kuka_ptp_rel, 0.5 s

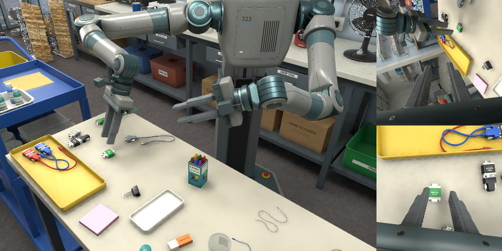R joints 35 86 -44 124 -121 86 97, 466 -572 70, 22 -32 -92, -85 -53 -1, 41. L joints 60 -7 -47 74 -91 65 -140, 590 -321 232, -19 -92 -35, 18 31 -93, 32. Torso joints 742. Camera 1348 -316 680, -84 2 -54, 3 100 0

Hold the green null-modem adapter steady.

R: PTP_REL {A1 -1.10, A2 -0.21, A3 -0.75, A4 0.33, A5 -1.32, A6 -1.98, A7 -2.32}
